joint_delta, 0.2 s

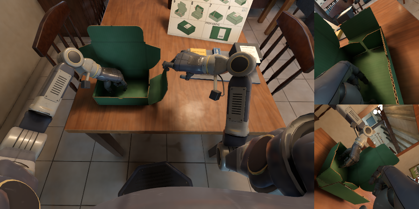R joints 40 21 -27 114 62 -87 -58, 467 -137 905, 43 25 -87, 34 84 42, 31, tips 15 15 108, 16 79 108, 6 44 74, -10 40 64, -22 39 58. L joints 34 51 -61 71 77 -81 -55, 514 105 777, -7 -3 -100, -18 98 -1, 23, tips 15 -21 124, 15 -73 126, 7 -44 74, -10 -40 66, -21 -39 59. Torso joints 494. Base. Head -9 60. Camera 95 -11 1339, 49 -8 -87, -16 -99 0

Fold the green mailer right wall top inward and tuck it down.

R538432534468579525404499t501500500i500500500m500500501r500500501l500500501 L501489500485503508479501t497501500i501501499m500500500r500501500l500500500 T499 B500500500
